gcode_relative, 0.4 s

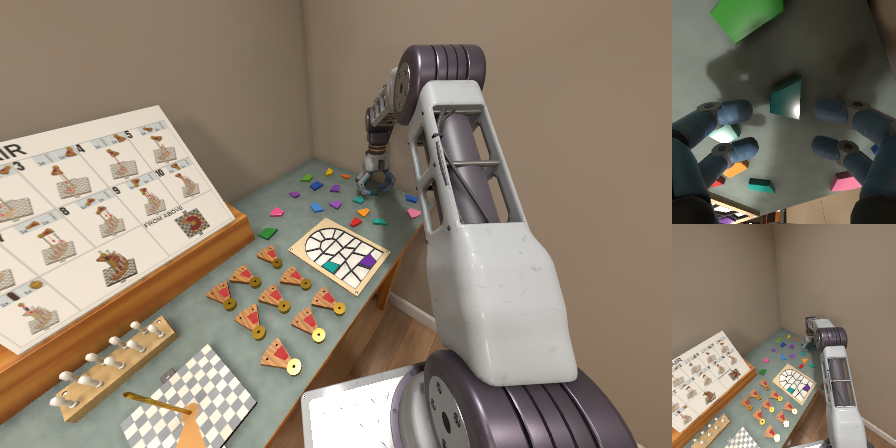R 962 -114 818, -18 0 -98, 5 -100 0, 48, tips 19 -32 131, 18 32 131, -18 32 130, -18 -31 130. Base. Head -12 44. Camera 314 173 1322, 70 -15 -70, -21 -98 0

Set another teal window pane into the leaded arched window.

G91 G1 X-0.5 Y-0.4 Z-3.5 A0.1 B0.1 C-0.4 S46.4
M100 (index) 0.0 -1.3 -0.1
M100 (middle) 0.0 -1.6 -0.1
M100 (ring) 0.0 1.3 -0.1
